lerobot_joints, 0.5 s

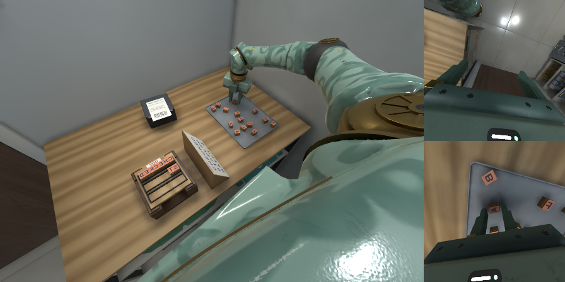R joints 75 59 -88 62 -116 82 48, 510 -509 29, 0 0 -100, -93 -38 0, 31. L joints 22 128 -16 115 152 -92 38, 334 461 348, 0 0 -100, 0 100 0, 110. Torso joints 316. Base. Head -40 56. Camera 129 -46 560, 43 -36 -83, -65 -76 0
{"right_j1.pos": 75.0, "right_j2.pos": 58.8, "right_j3.pos": -88.2, "right_j4.pos": 61.8, "right_j5.pos": -115.7, "right_j6.pos": 81.6, "right_j7.pos": 47.7, "right_grip.pos": 28, "left_j1.pos": 22.5, "left_j2.pos": 128.2, "left_j3.pos": -15.6, "left_j4.pos": 115.2, "left_j5.pos": 152.4, "left_j6.pos": -92.3, "left_j7.pos": 38.4, "left_grip.pos": 100, "t1.pos": 315.9, "forward.pos": 0.0, "left.pos": 0.0, "turn_left.pos": 0.0, "pan.pos": -40.2, "tilt.pos": 55.9}

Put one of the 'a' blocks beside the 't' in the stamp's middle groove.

{"right_j1.pos": 74.3, "right_j2.pos": 58.3, "right_j3.pos": -88.0, "right_j4.pos": 60.8, "right_j5.pos": -115.3, "right_j6.pos": 80.8, "right_j7.pos": 47.5, "right_grip.pos": 0, "left_j1.pos": 22.5, "left_j2.pos": 128.2, "left_j3.pos": -15.6, "left_j4.pos": 115.2, "left_j5.pos": 152.4, "left_j6.pos": -92.3, "left_j7.pos": 38.4, "left_grip.pos": 100, "t1.pos": 315.9, "forward.pos": 0.0, "left.pos": 0.0, "turn_left.pos": 0.0, "pan.pos": -40.1, "tilt.pos": 55.9}
